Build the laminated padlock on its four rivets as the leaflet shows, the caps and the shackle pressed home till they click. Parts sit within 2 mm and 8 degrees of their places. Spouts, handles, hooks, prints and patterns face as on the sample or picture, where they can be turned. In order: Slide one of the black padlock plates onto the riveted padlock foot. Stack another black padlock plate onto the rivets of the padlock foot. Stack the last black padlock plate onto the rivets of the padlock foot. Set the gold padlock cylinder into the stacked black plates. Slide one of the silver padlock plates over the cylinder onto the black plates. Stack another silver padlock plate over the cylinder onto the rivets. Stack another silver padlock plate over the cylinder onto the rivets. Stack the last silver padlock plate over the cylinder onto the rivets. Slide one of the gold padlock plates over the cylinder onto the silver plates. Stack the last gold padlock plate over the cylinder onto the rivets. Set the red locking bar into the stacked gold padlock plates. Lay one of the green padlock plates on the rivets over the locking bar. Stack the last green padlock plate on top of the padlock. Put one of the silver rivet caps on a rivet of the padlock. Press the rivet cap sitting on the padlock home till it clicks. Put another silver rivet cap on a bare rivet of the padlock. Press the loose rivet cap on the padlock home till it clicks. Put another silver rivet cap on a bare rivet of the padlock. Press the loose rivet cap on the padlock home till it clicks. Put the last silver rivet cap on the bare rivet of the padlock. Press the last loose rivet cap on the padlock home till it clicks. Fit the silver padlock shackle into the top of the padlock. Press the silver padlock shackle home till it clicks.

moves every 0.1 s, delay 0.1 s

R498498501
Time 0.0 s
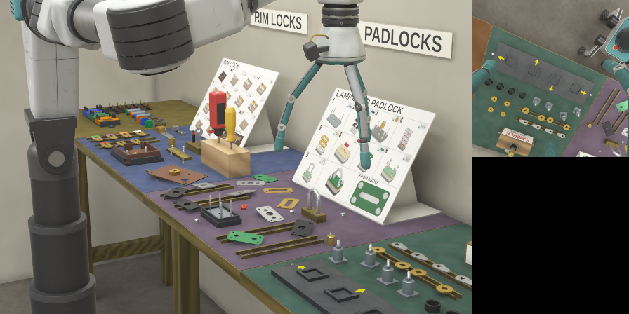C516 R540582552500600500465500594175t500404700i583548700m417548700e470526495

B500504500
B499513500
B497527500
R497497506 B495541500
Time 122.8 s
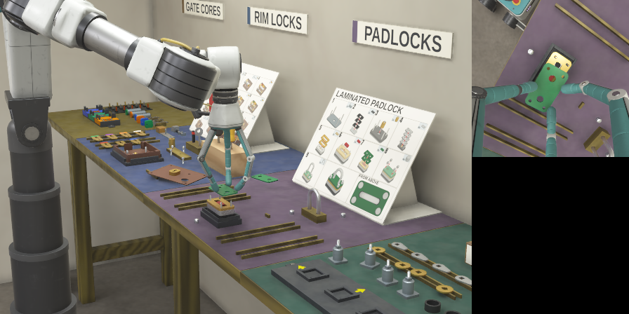C516 R492638675501600500588499547040t500470698i520514698m479514698e474557585

R498507502
hold
hold
hold
hold
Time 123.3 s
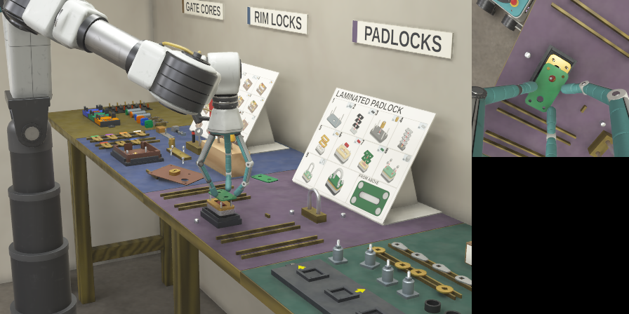C516 R492640675500600500589500546040t500470698i520514698m479514698e474558586

hold
R497499505500501500500
R496499509500501501500
R496500510
R497501508500501501500
R498503505
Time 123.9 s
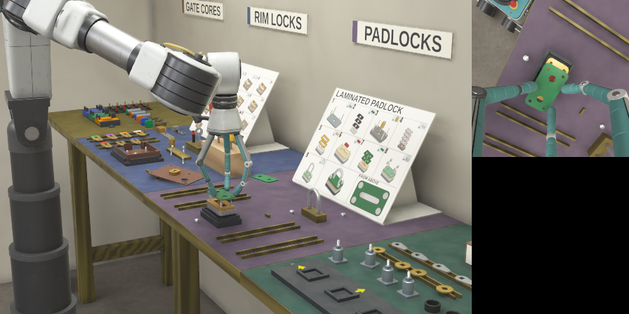C516 R492640677499600500589501545040t500470698i520514698m479514698e475559588

R498505502
R498507501
R498508501
R498509501
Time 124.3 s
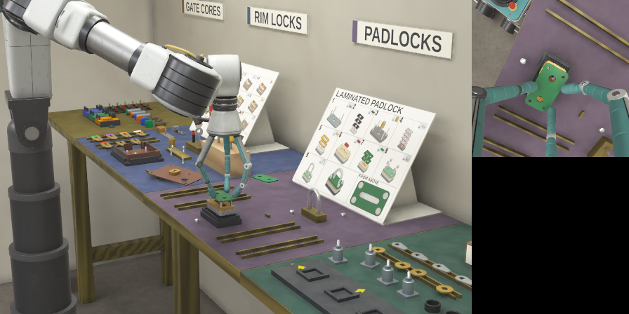C516 R491642678499600500590501544040t500470698i520514698m479514698e475561589

R499508501
R499505501
hold
hold
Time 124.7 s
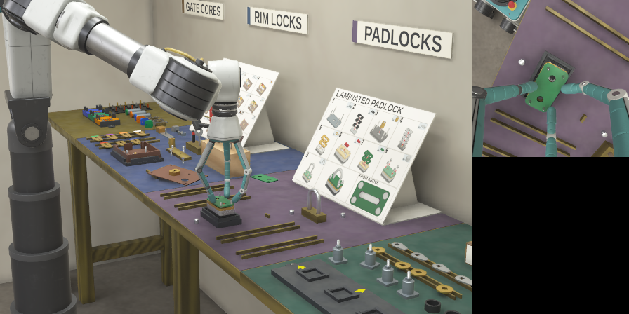C516 R491645678499600500590501544040t500470698i520514698m479514698e475562589

R499499500
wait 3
Rt500503500i500498500m500498500
Rt500499500i505501501m496500501
Rt500494501i510504502m491503502
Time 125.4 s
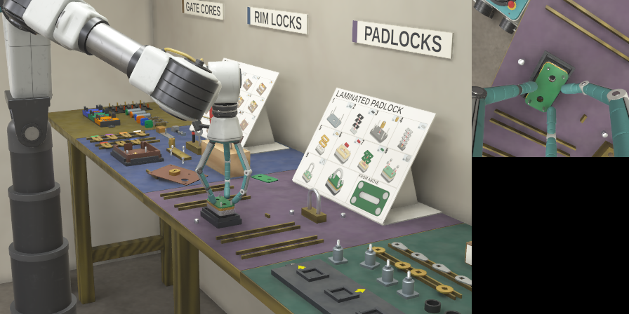C516 R491645678499600500590501544041t500470699i521514698m479514698e474562589

Rt500493501i511505502m490504502
Ri507503501m493504501
hold
hold
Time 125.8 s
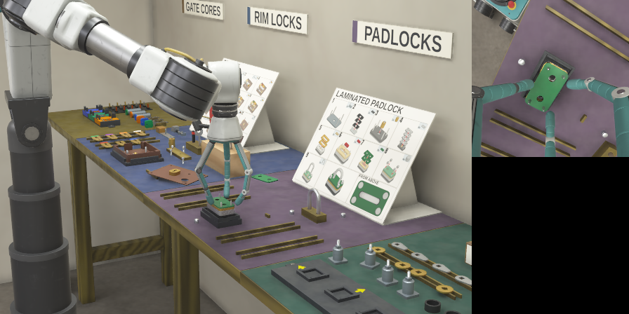C516 R491645678499600500590501544061t500463700i532518700m468518700e474562589

hold
R500494501
R502485502
R512483506
R527490512
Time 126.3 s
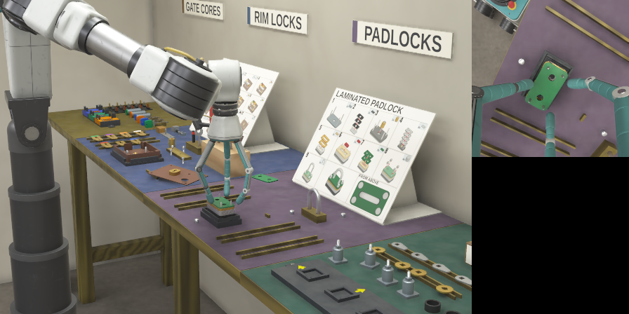C516 R492644678499600500590501544061t500463700i532518700m468519700e475561589

R539500521499502500500e514498525
R547505531500504500500e517501536
R543506542500508500500
R533506552500512499500
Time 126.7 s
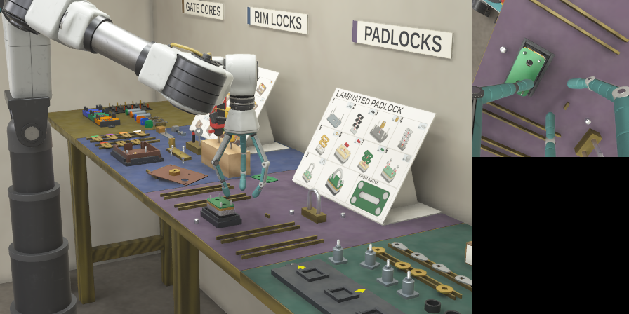C516 R506643686499600500591501542061t500463700i532518700m468519700e481561601

R520504560500516499500
R510503564500518499500
R505502565500520499500
R502502566500520498500e504507561
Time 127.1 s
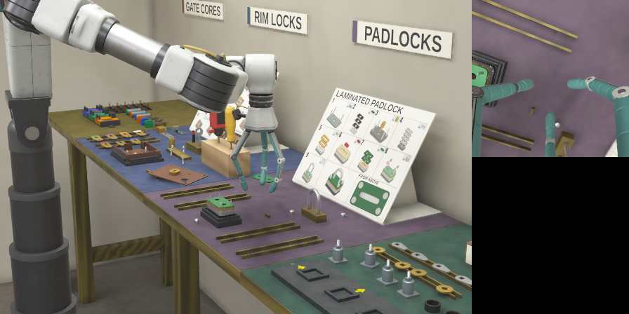C516 R513644703498600500596502527061t500463700i532518700m468519700e484564617

R502501566500520498500
R502501566500520498500
R501501566501521499500
R501502566501521499500
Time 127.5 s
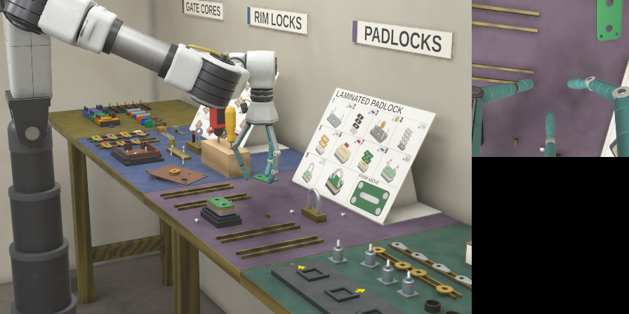C516 R515645729499600499600501500061t500463700i532518700m468519700e484567646

R501502564501520499500
R501501561500518499500e483492567
R501501553500516499500
R501500545500514498500
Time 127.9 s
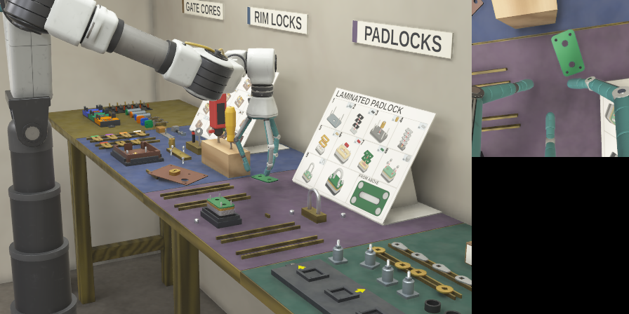C516 R516646748499600500598501479061t500463700i532518700m468519700e481566664

R500500531500510498500
R499499517
hold
hold
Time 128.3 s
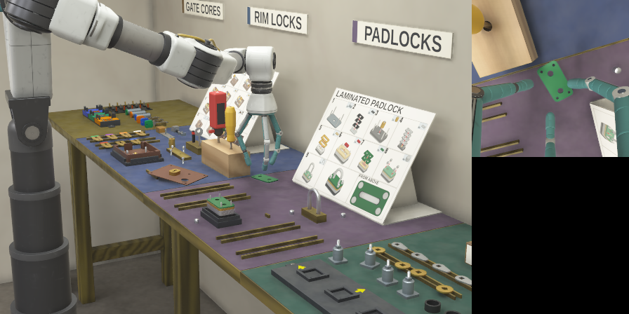C516 R516647761500600499594499466061t500463700i532518700m468519700e475563679

hold
hold
hold
R498499500
hold
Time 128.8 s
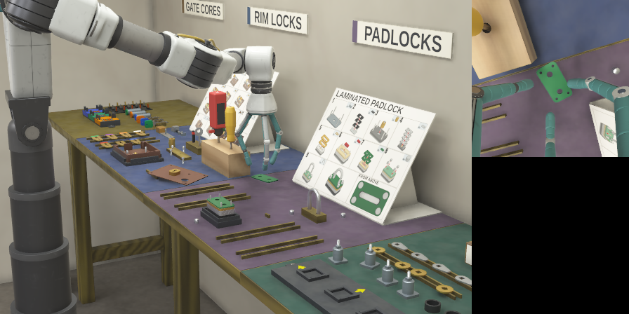C516 R516647761501600500594499466061t500463700i532518700m468519700e475564679

hold
R498505500500500501500
R499512501
R499520501
R499522502
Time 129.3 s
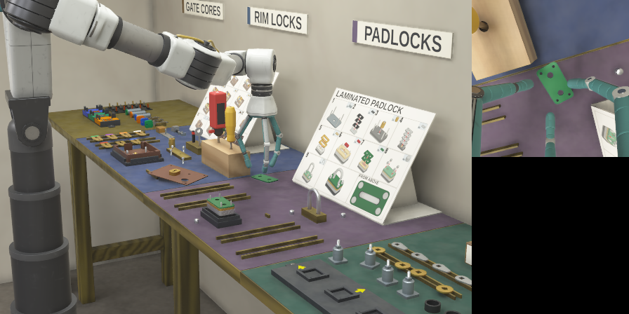C516 R516649761500600500594500466061t500463700i532518700m468519700e475564679

R499520501
R498515501501500500500
R499508500
hold
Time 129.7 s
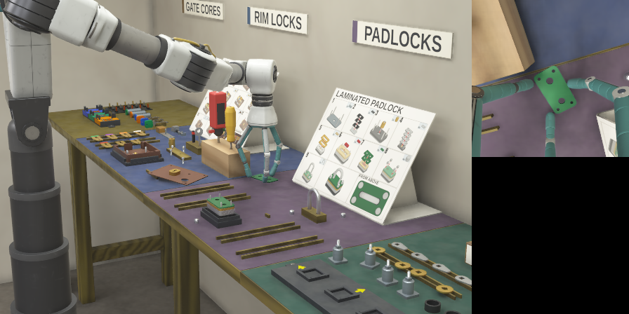C516 R516656761500600500594501466061t500463700i532518700m468518700e471567682

Ri500501500
Rt500503500i497499500m503499500
Rt500509500i492496500m508496500
Rt500502499i496499499m503498499
Rt500506498i491495498m509495498
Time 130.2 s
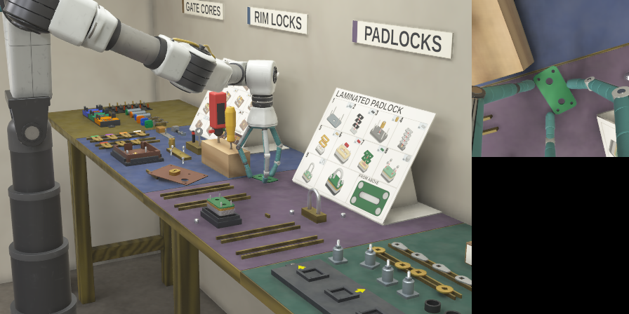C516 R517656761500600500594500466052t500469700i529516700m471516700e471567682

Ri491495498m507496498
Rt500506500i491495499m507496499
hold
hold
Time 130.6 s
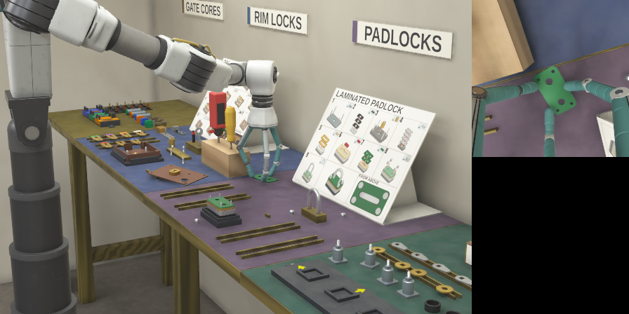C516 R516656761500600501594500466044t500472699i526515699m476511698e472567682

Rt500503499
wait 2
R498502499
R498503499
R499501499
R499498499
R499495499
